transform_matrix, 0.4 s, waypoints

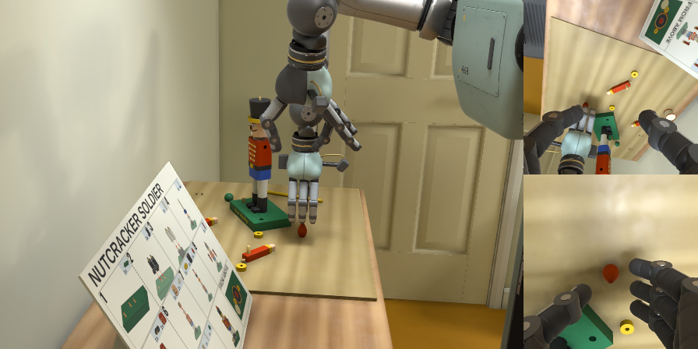R 460 -85 69, -1 1 -100, 19 98 1, 36, tips 0 -27 145, 23 26 147, 0 26 147, -23 26 147. L 519 178 304, 3 -25 -97, 100 7 1, 52, tips 0 36 145, 23 -98 133, 0 -34 146, -23 -103 129. Base. Camera 668 1179 590, -8 -94 -32, -100 8 2
right matrix: -0.982 0.189 -0.005 0.460 0.189 0.982 0.006 -0.085 0.006 0.005 -1.000 0.069; gripper: 0.036; thumb: 0.000 -0.027 0.145; index: 0.023 0.026 0.147; middle: 0.000 0.026 0.147; ring: -0.023 0.026 0.147
left matrix: -0.068 0.997 0.027 0.519 0.966 0.073 -0.248 0.178 -0.250 0.009 -0.968 0.304; gripper: 0.052; thumb: 0.000 0.036 0.145; index: 0.023 -0.098 0.133; middle: 0.000 -0.034 0.146; ring: -0.023 -0.103 0.129
base: 0.000 0.000 0.000

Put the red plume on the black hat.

right matrix: -0.982 0.189 0.002 0.460 0.189 0.982 0.001 -0.084 -0.001 0.002 -1.000 0.035; gripper: 0.031; thumb: 0.000 -0.025 0.145; index: 0.023 0.023 0.147; middle: 0.000 0.022 0.147; ring: -0.023 0.022 0.147
left index: 0.023 -0.102 0.129
